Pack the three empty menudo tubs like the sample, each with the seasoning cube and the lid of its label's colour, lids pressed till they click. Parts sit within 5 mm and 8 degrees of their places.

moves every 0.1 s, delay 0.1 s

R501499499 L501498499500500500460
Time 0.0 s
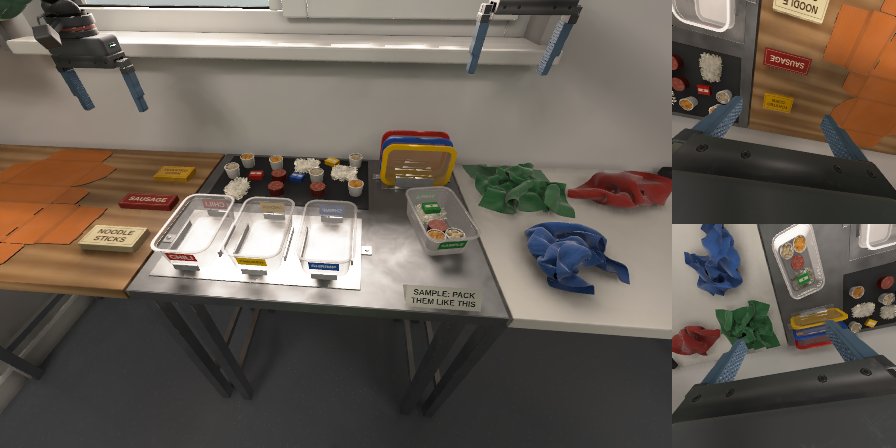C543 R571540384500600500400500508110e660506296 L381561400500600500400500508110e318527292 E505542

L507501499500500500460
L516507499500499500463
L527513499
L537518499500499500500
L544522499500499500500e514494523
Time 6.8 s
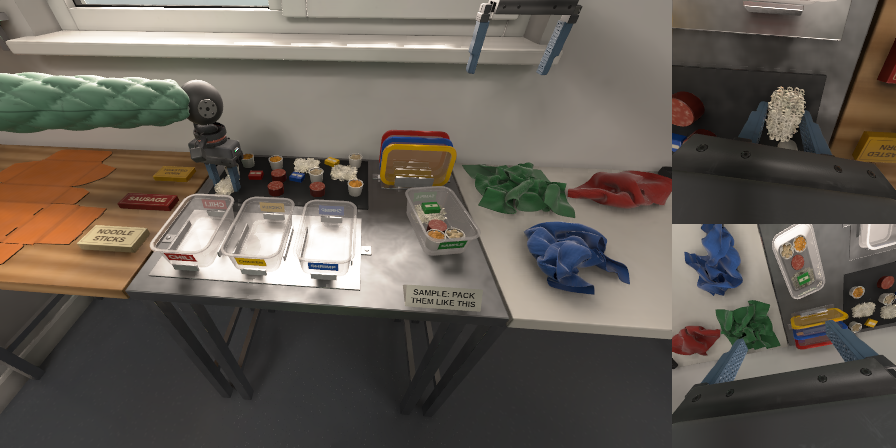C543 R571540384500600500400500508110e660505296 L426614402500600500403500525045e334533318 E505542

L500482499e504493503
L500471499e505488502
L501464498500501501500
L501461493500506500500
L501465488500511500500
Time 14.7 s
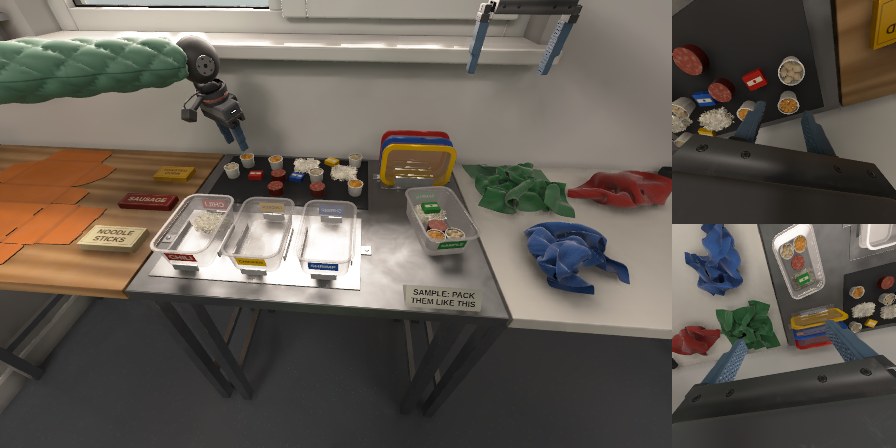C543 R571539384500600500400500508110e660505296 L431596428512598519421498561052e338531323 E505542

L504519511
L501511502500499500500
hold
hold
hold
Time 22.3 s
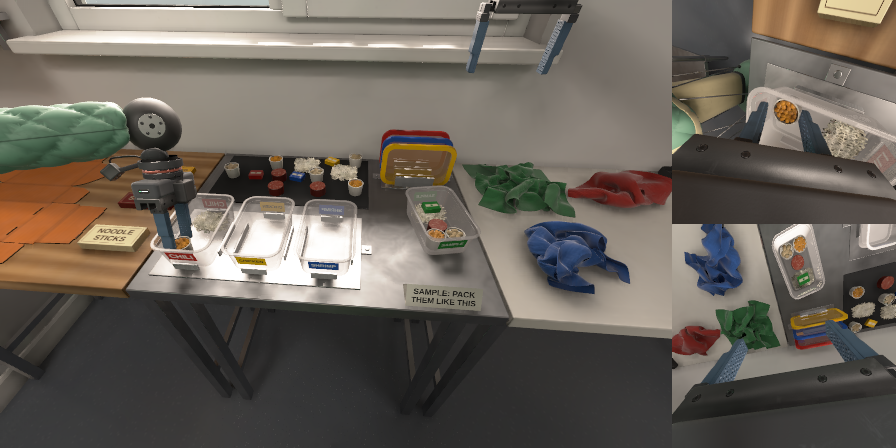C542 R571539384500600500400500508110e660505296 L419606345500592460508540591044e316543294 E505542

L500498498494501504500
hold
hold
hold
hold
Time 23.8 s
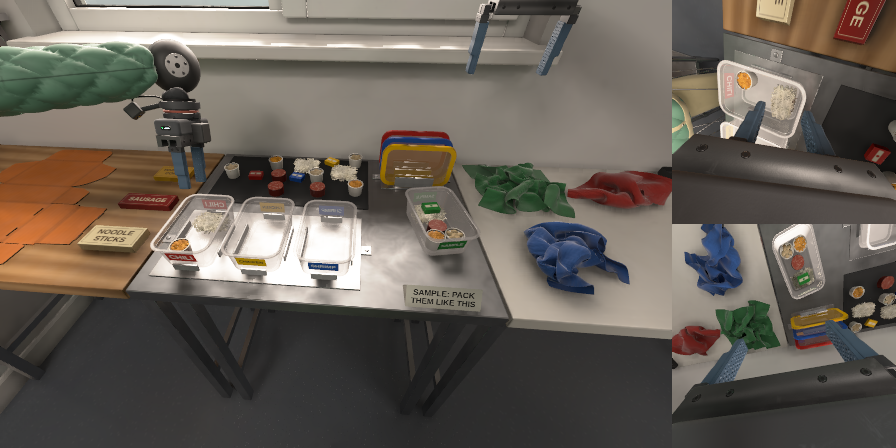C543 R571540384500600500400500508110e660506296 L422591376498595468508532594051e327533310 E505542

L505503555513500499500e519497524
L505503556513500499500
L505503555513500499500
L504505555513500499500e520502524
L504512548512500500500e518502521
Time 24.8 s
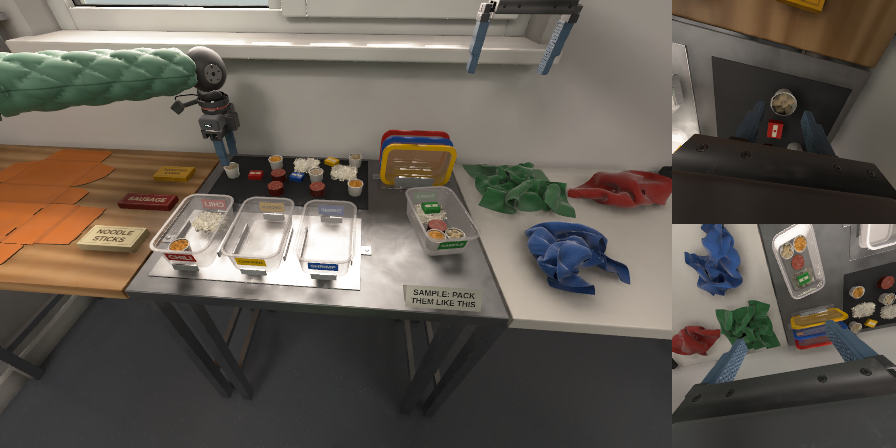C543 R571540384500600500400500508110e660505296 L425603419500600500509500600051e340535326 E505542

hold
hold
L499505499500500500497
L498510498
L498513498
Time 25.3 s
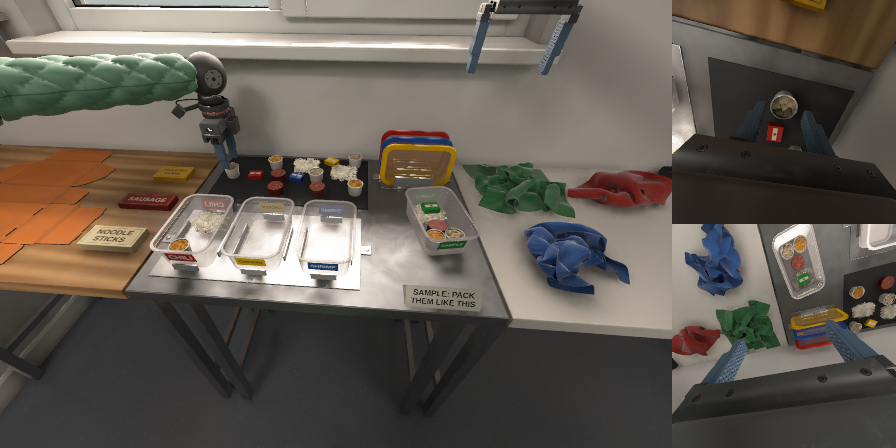C543 R571539384500600500400500508110e660505296 L425605419500600500509500600048e339536326 E505542

L499511499
L500506499e505503506
Le505499505
hold
L501498499500500500497
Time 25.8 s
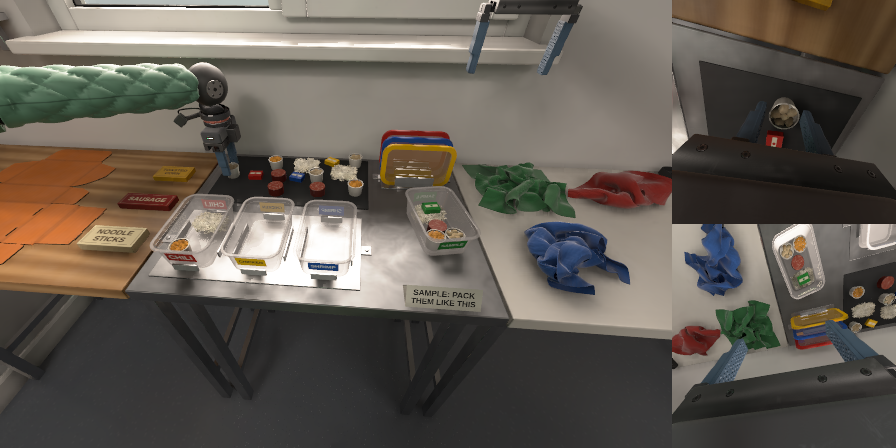C543 R571539384500600500400500508110e660505296 L424610419500600500509500600048e339537326 E505542

hold
hold
L500498499500500500497
hold
L500498499500500500497
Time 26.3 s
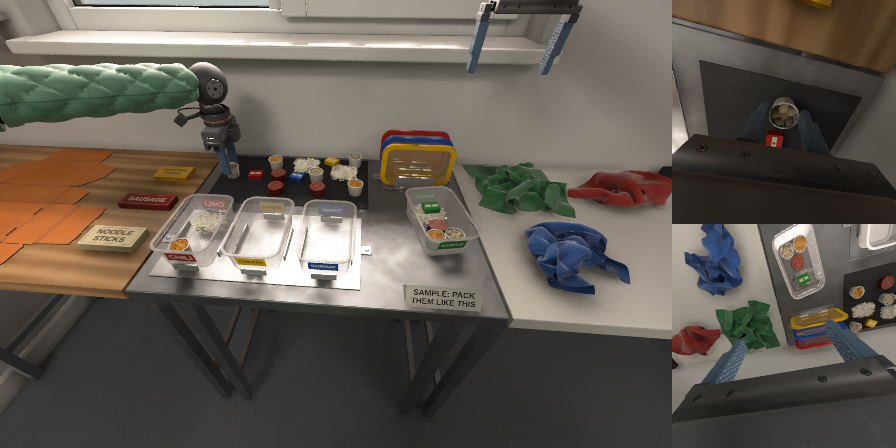C543 R571539384500600500400500508110e660505296 L424610419500600500509500600042e339537326 E505542

hold
L501498499500500500497
hold
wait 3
L500491499
L500483499
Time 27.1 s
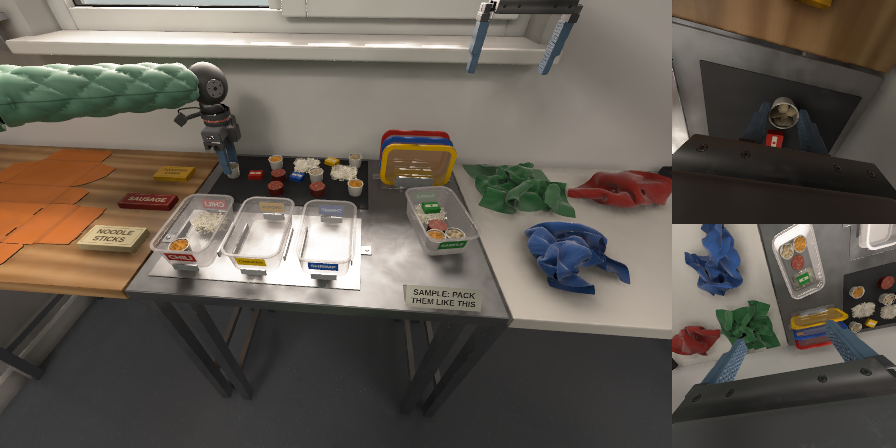C543 R571539384500600500400500508110e660505296 L424609419500600500509500600039e339537326 E505542

L500472499
L501464497
L501461487e500488497
L502462474e495487491
L503476460e489492485
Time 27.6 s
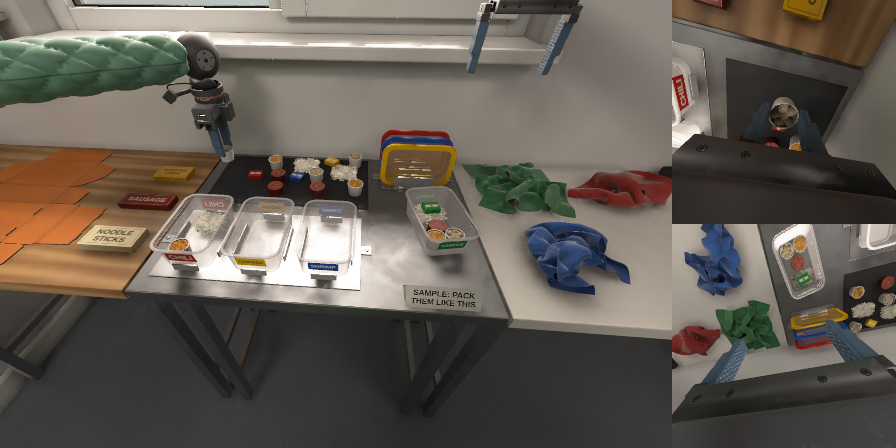C543 R571540384500600500400500508110e660506296 L424594416500600500509500600039e338533324 E505542

L504489450e484500481
L504498446e483504480
L504500445e483506480
L505500443e484506480
L505499444e485505480
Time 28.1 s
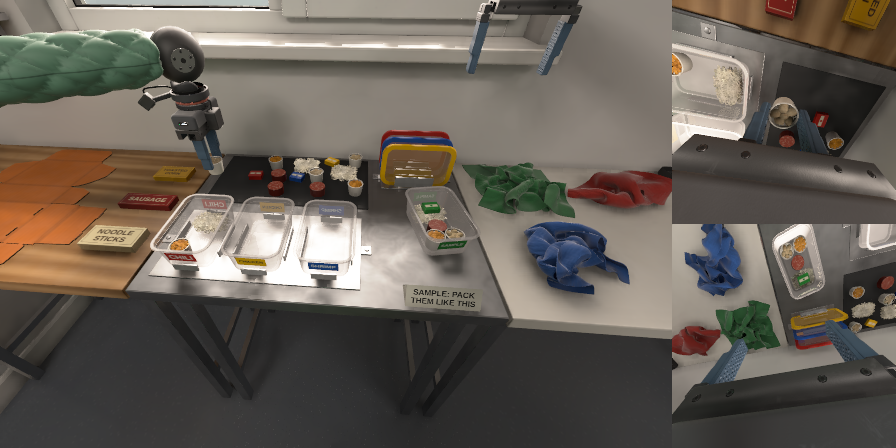C543 R571540384500600500400500508110e660506296 L426590390500600501508499600039e329532312 E505542

L505499445e486507481
L505499444e487506481
L505498445e488505482
L505499446e489506483
L504504449e490507484
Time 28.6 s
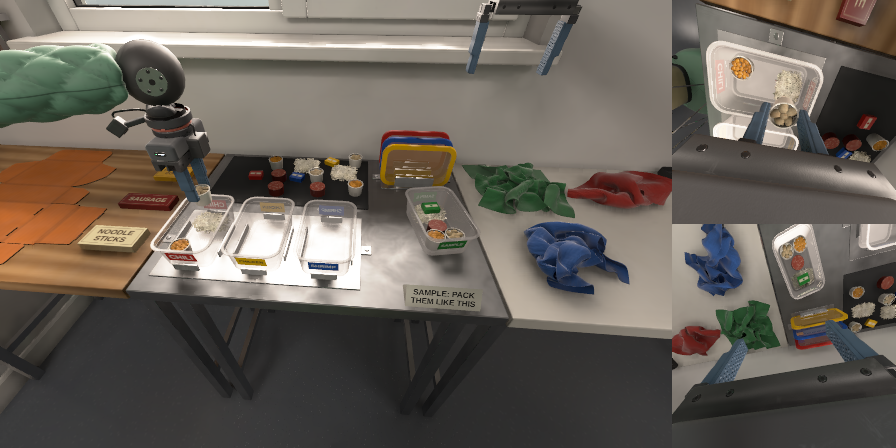C542 R571540384500600500400500508110e660506296 L428590362500600501508499600039e320535299 E505542

L504510454e492507487
L503515471
L502518486
L501513496
hold
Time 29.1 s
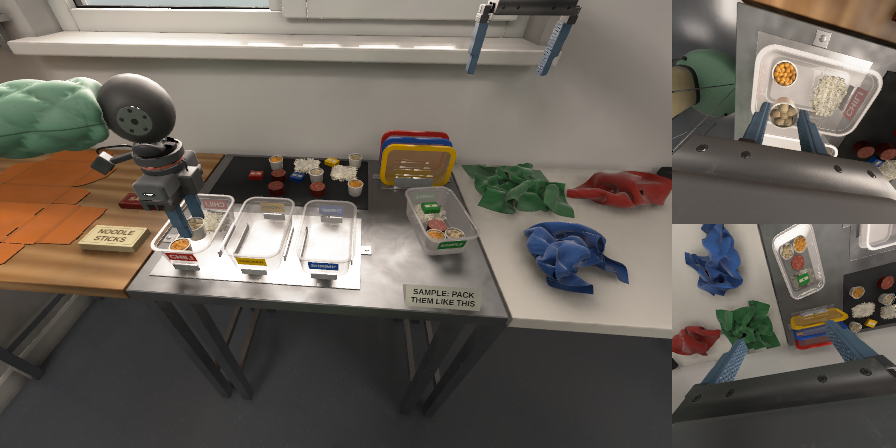C542 R571540384500600500400500508110e660506297 L430597346500600500509500600039e316538292 E505542

hold
hold
L501507499
L501517499
L500521499
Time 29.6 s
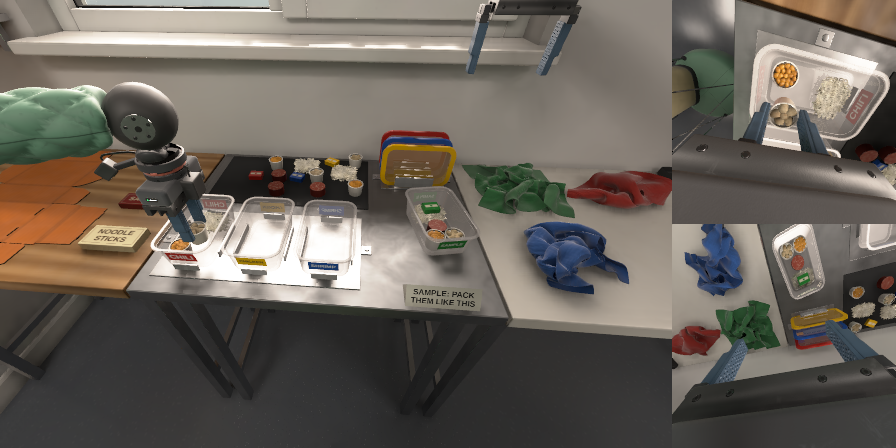C542 R571539384500600500400500508110e660506297 L430600346500600500509500600039e316539293 E505542

L500519499
L501515499
L501510499
L501505499
L501501499500500500506
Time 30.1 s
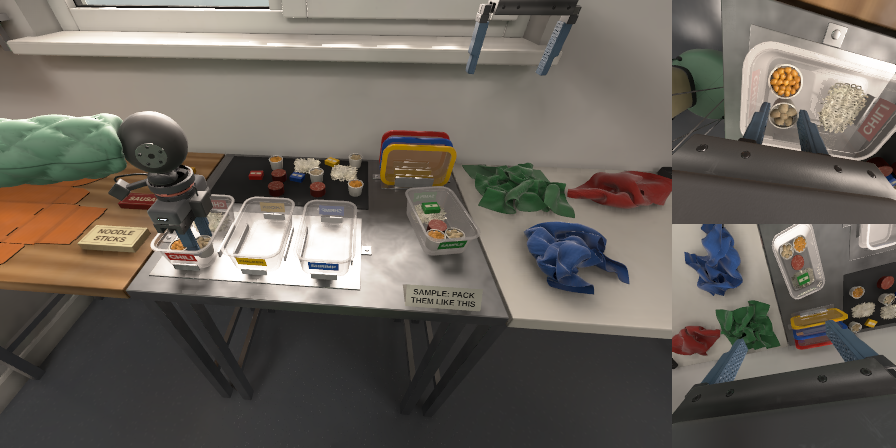C542 R571540384500600500400500508110e660506297 L430609346500600500509500600039e316543293 E505542

hold
hold
L500498499
hold
L501497498494500500500
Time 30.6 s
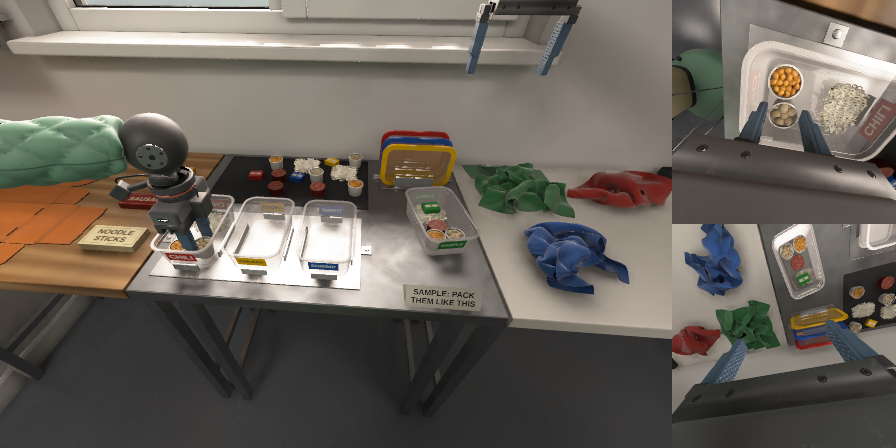C542 R571540384500600500400500508110e660506297 L430609346500600500509500600045e316543293 E505542

L501496498488500501500e510492517
L501495498484500502500e513491522
L501495497482500502500e512493522
L501494495481500501500e513496522
L501494495481500501500e512496521
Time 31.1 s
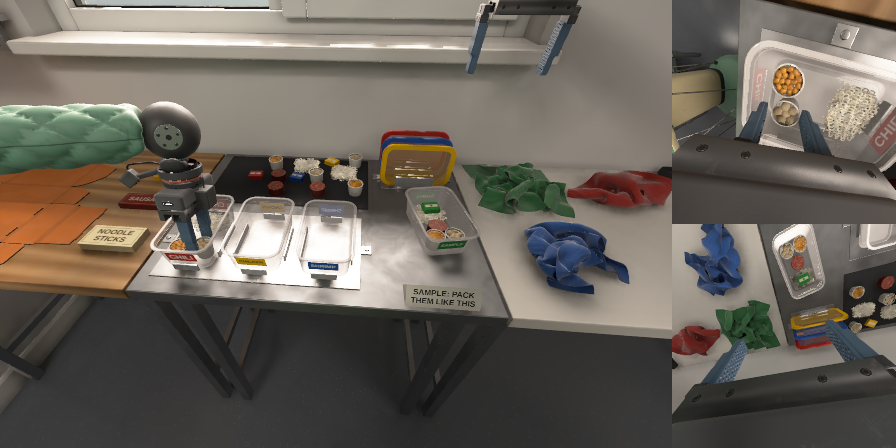C543 R571540384500600500400500508110e660506296 L430607345498597475508525596045e319540299 E505542

L501495496483500502500
L501496497486500502500
hold
L500498498498500500500
hold
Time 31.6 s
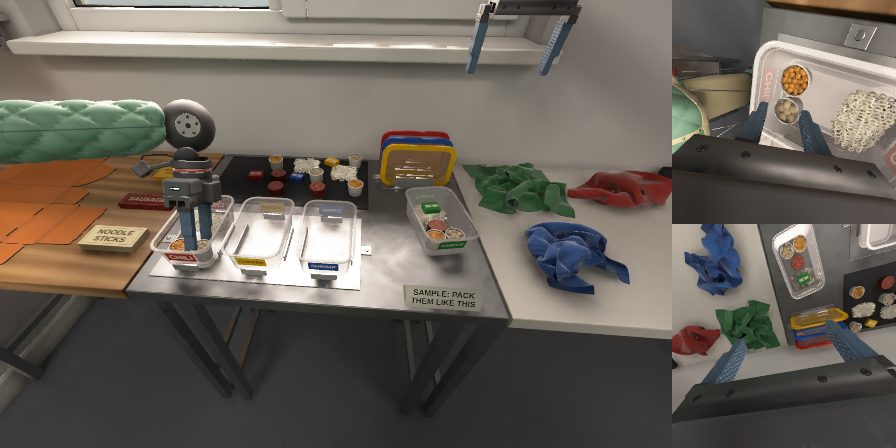C543 R571540384500600500400500508110e660506296 L430606343496589454508547588045e323539306 E505542

L500499499500500500500
hold
hold
hold
L500499499
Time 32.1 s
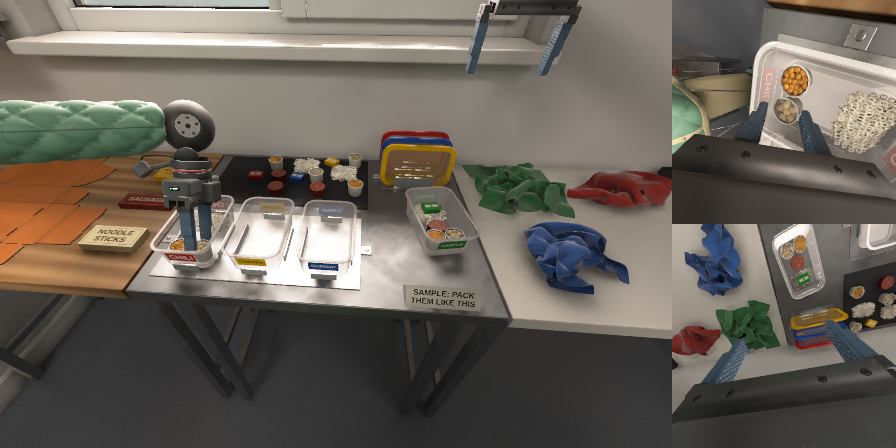C543 R571540384500600500400500508110e660506296 L430606344496588453508547588045e324539307 E505542

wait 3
L501489504
L502477511
L503465518
L504461524501500500500e512483513
L505470536505500500500e516484518
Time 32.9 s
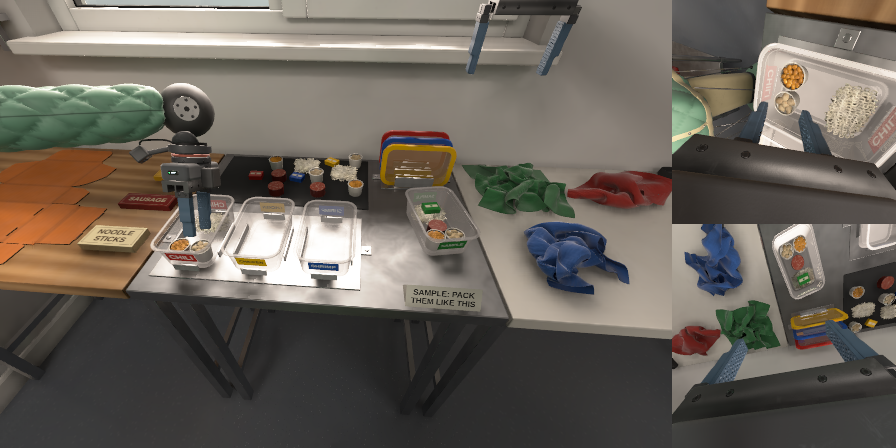C543 R571540384500600500400500508110e660506296 L430598348496588453508547588045e325537308 E505542

L508484547509499500497e518488522
L509497553511498500500e519493524
L510502556512498499500e521494525
L509504556512499499500e520497524
L509503555513499499500e521498524
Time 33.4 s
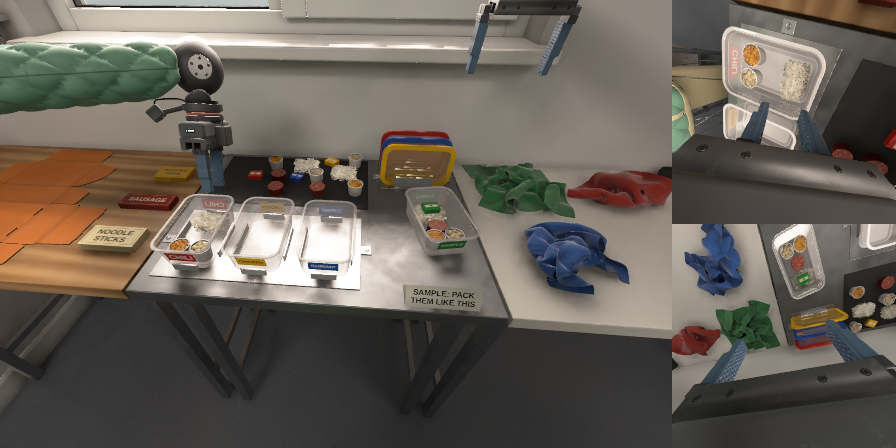C543 R571540384500600500400500508110e660506296 L434591373498594466506534594042e333530317 E505542

L510503556514498500500e521499524
L510504556514498500500e522500524
L509504555513499499500e523500524
L509506554512499499500e522502523
L507514546511499499500e521506522
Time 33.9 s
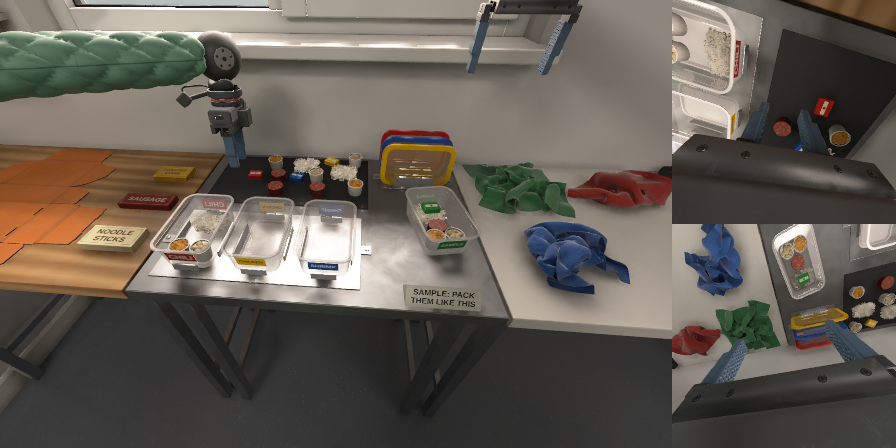C543 R571539384500600500400500508110e660505296 L439593402500599488504512599042e342529327 E505542

L506524534509499500500
L503527518
L501523506
L499513500
L500504499
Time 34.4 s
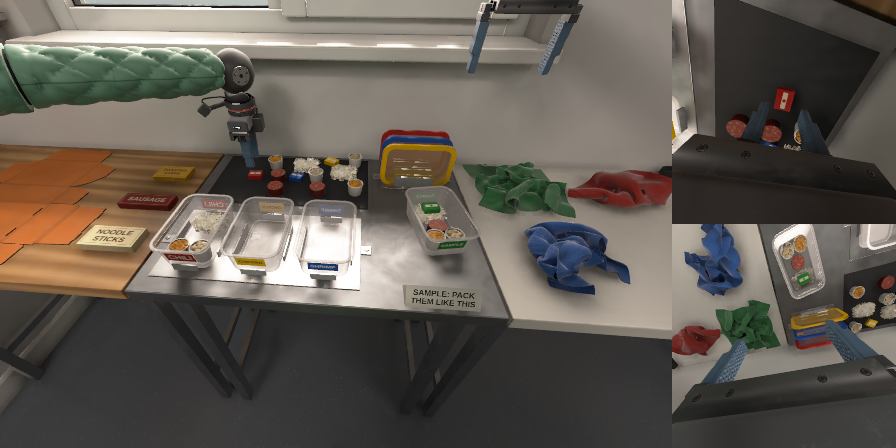C543 R571540384500600500400500508110e660505295 L441604417500600499503501600042e348533333 E505542

L500499498501500500500
hold
L500500499500500500497
L499507499
L498515498
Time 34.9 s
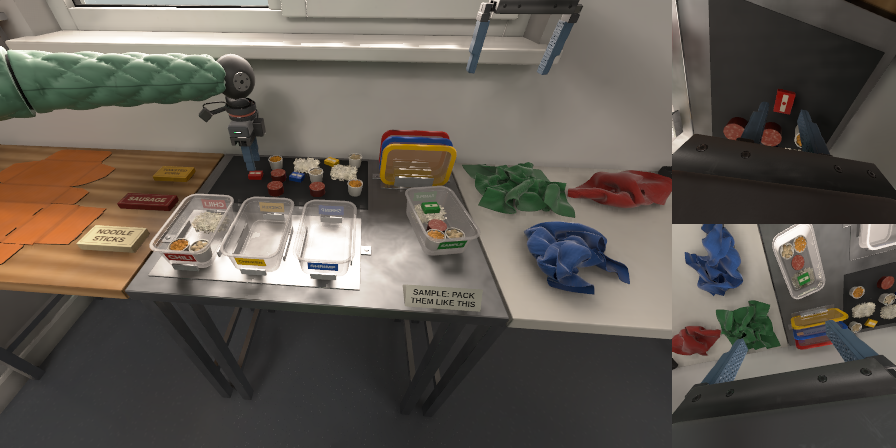C543 R571539384500600500400500508110e660505296 L441606418500600500503500600042e347533333 E505542

L499519498501499500500e504510506
L500517499501499500496e505507506
L500509499
L500503499
hold
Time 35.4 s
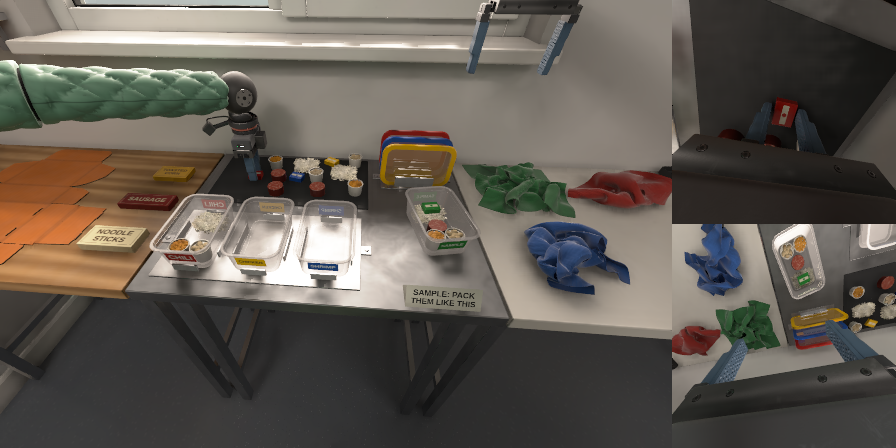C543 R571540384500600500400500508110e660505296 L441614417500600500502500600035e347536334 E505542

L500499499500500500497
hold
L500498499500500500497
L500498499
L500498499500500500497
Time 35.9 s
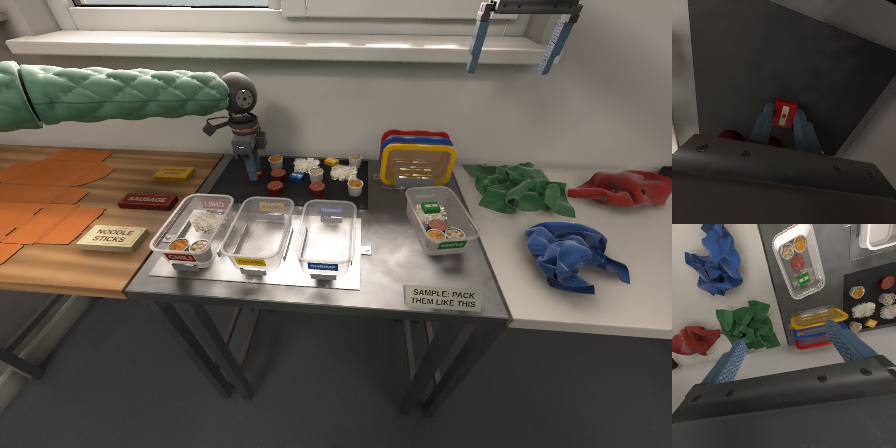C543 R571539384500600500400500508110e660505296 L441614417500600500502500600029e347536334 E505542

hold
L500499499500500500497
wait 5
L500498499
hold
hold
L500491498
L500482498
L500471499
L499464497e503488500
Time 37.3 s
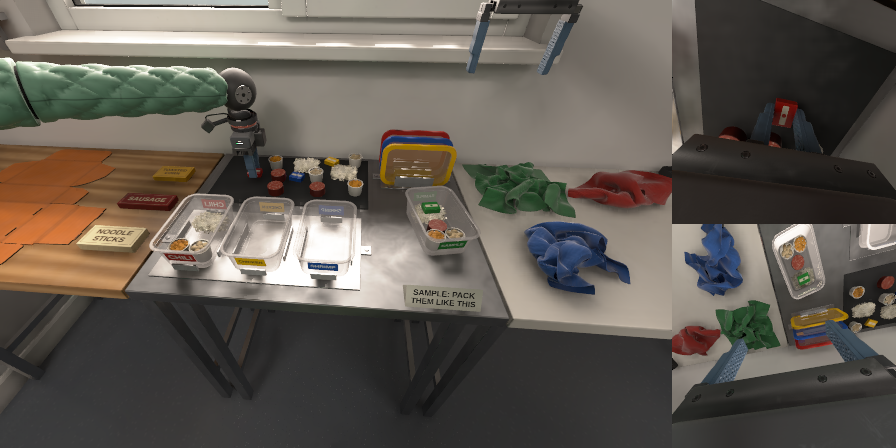C543 R571539384500600500400500508110e660505296 L441611417500600500502500600028e347535333 E505542

L497460487500501500500e497486494
L493463474e490487487
L489476460500501500500
L486490451500502500500
L485498447e474507473
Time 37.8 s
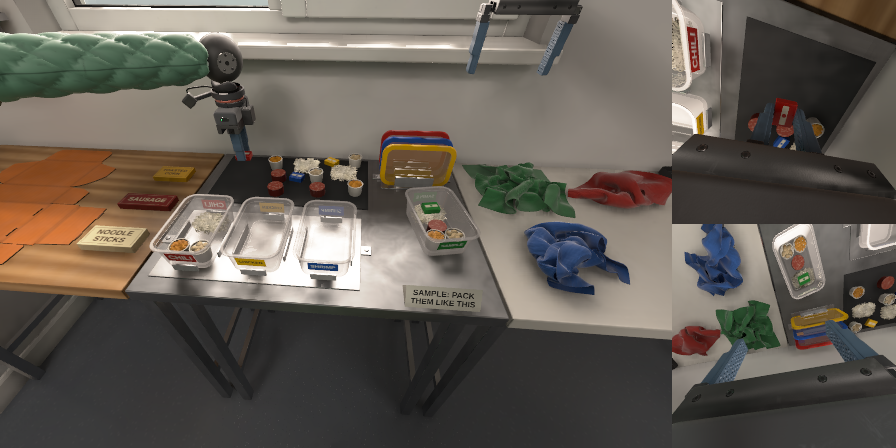C543 R571540384500600500400500508110e660505296 L438594407500600500503500600028e341529326 E505542

L485499445500502500500e475505471
L486500446e476507471
L486500447499502500500e477510471
L486501448499502500500e478512471
L487505453e481511473
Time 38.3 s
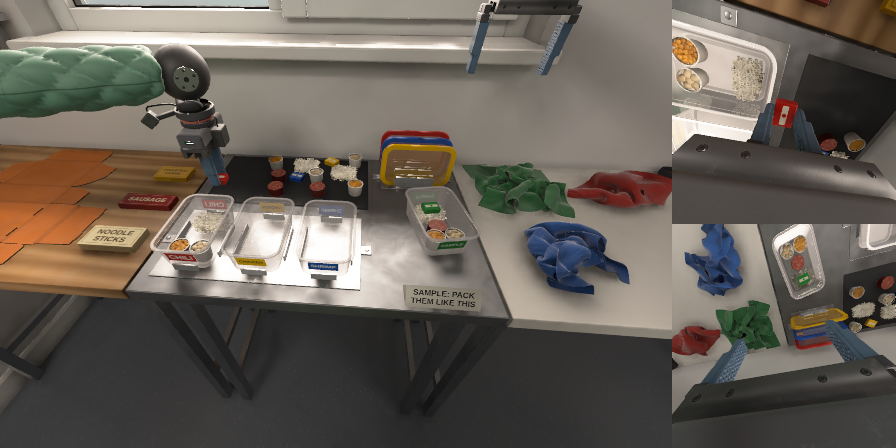C543 R571539384500600500400500508110e660506296 L430594380500600501507499600028e326533308 E505542

L492512467499501500500
L496516483
L499511495
L501504498
hold
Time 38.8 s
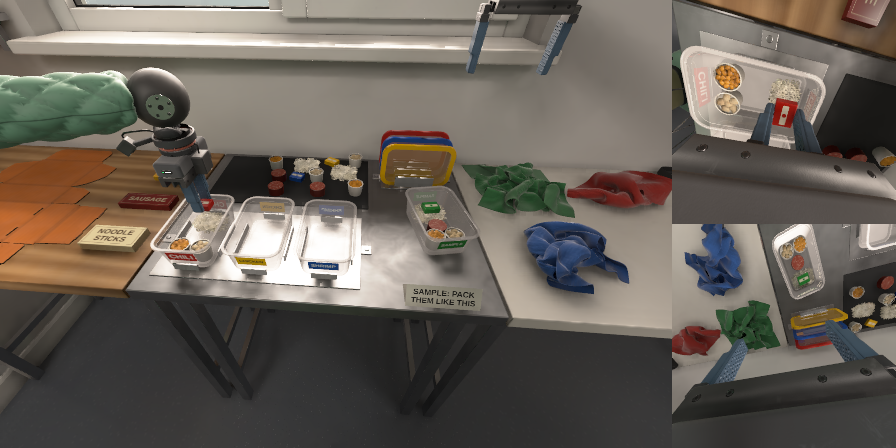C542 R571539384500600500400500508110e660506297 L426600366500600500508500600028e319538299 E505542

hold
hold
hold
hold
hold
hold
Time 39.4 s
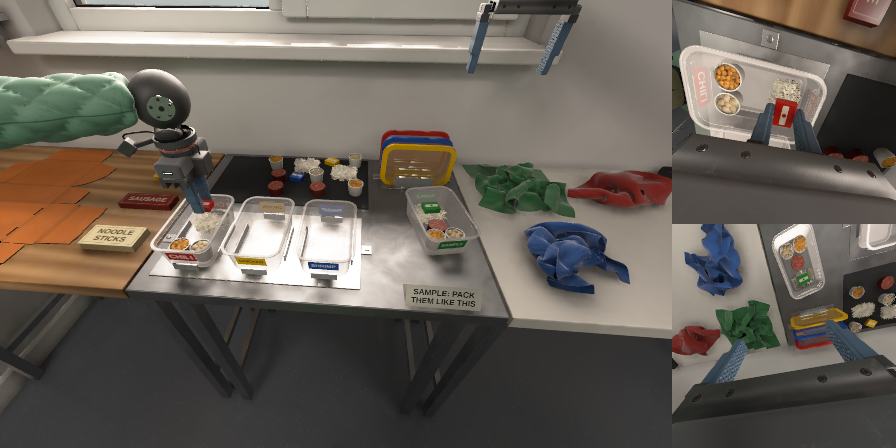C543 R571539384500600500400500508110e660505296 L426600366500600500508500600028e319537299 E505542

L501507499
L501516500
L501517500
L501511499
L501505498
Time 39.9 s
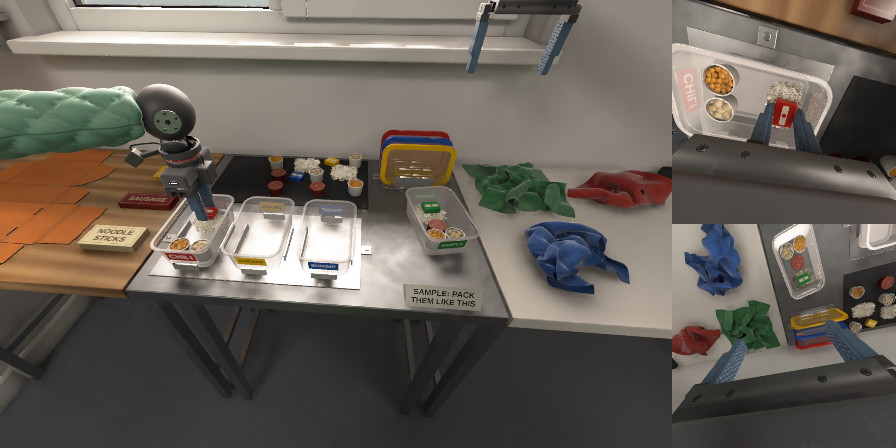C543 R571539384500600500400500508110e660506296 L427606366500600500508500600028e320539300 E505542

L501501499501500500509
hold
hold
L500498499
hold
hold
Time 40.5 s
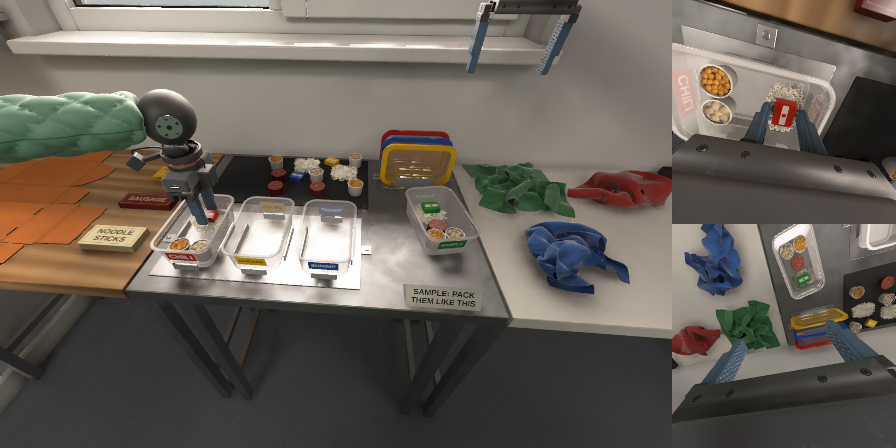C543 R571539384500600500400500508110e660505296 L426607366500600501508499600037e319540300 E505542

L501498499
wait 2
L501486499
L502473500500501500500e504489504
L507465506500505500500
L514467513500510501515
L522479521500514501500
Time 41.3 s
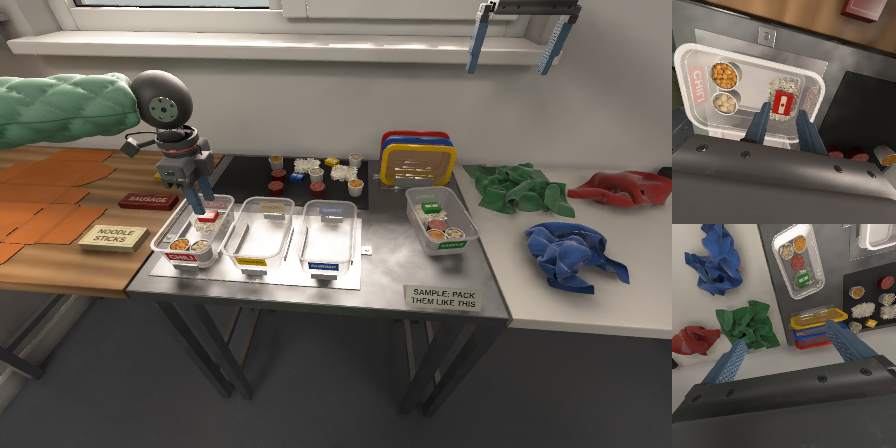C542 R571539384500600500400500508110e660506296 L428598367500600501511499599037e320537300 E505542

L527492527500518500500
L528500529500520500500e528490537
L528499529500520500500
L529498529500520500500
L529500528500520500500
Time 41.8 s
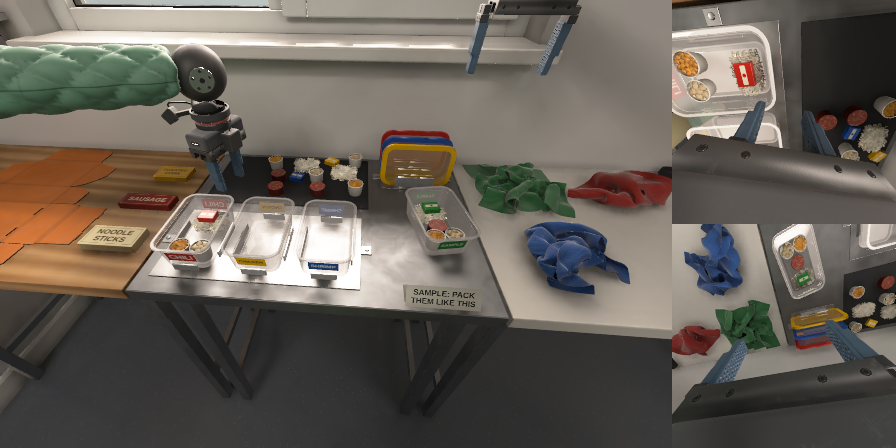C543 R571540384500600500400500508110e660505296 L440593381500600500542500591052e332530316 E505542

L529500529501520500500
L528502528501519500500e530498531
L525510525501518500500e529502529
L522520522500516500500e527507527
L513525513500509500500
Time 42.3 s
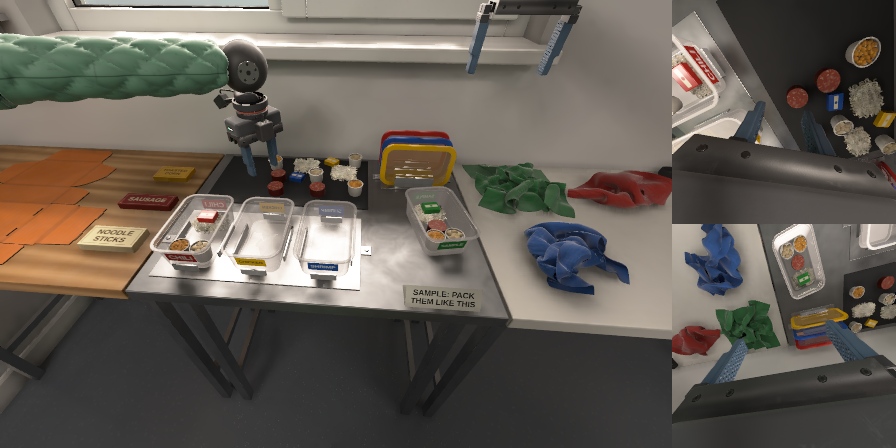C543 R571540384500600500400500508110e660506296 L455596396500600500571500571052e347529332 E505542

L504523504
L499514499501500499500
L499503499501500499500
hold
hold
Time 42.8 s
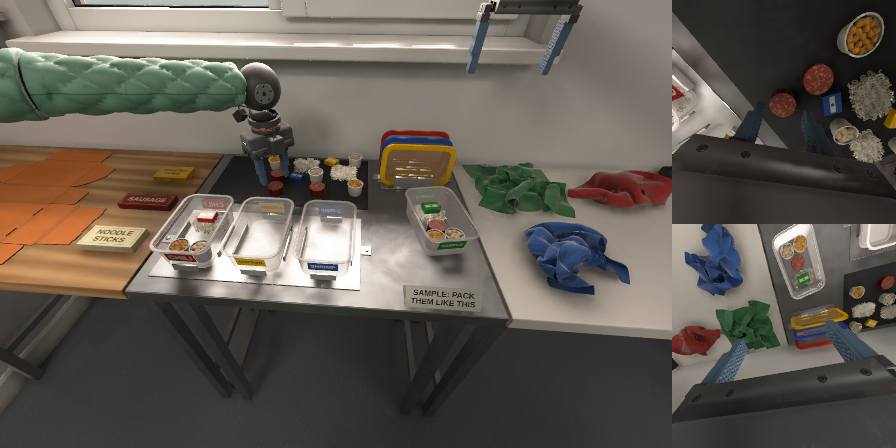C543 R571540384500600500400500508110e660505296 L458605400500600500576500565052e350533336 E505542

L500499499
hold
L499499499
L498499499
hold
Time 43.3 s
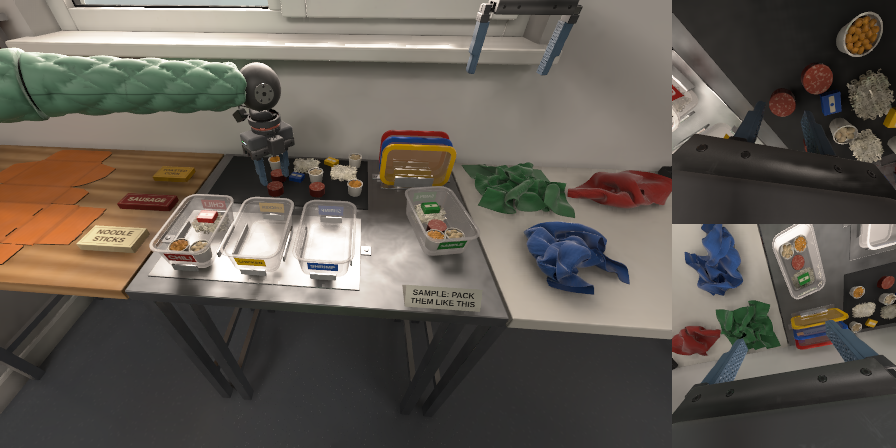C543 R571540384500600500400500508110e660505296 L458605400500600500576500565052e350533336 E505542

hold
hold
L498507498500500500497
L497515498
L497519498
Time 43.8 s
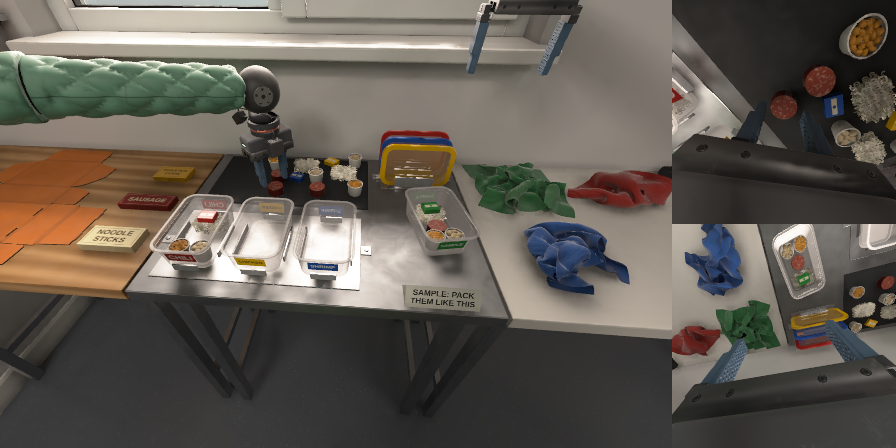C543 R571540384500600500400500508110e660505296 L457608400500600500576500565049e349534336 E505542

L499516499e505509506
L500510499e505504505
hold
hold
L500499499500500500497
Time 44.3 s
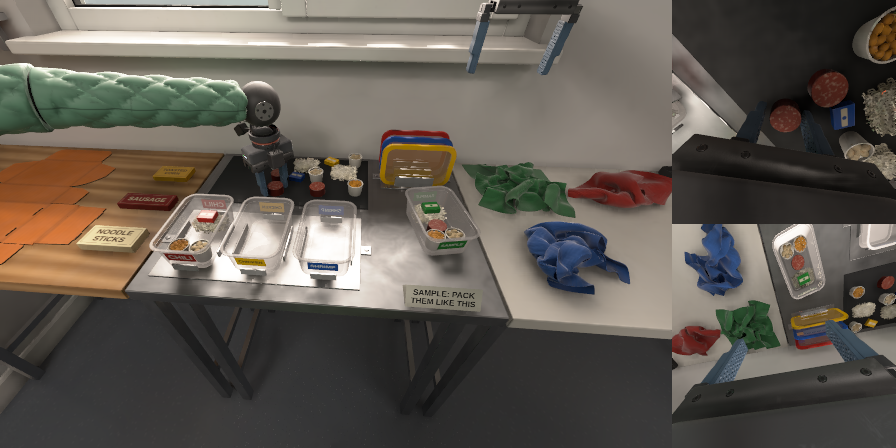C543 R571539384500600500400500508110e660505296 L457614399500600500576500565049e349536336 E505542

hold
hold
L500498499500500500497
L500498499
L500498499500500500497
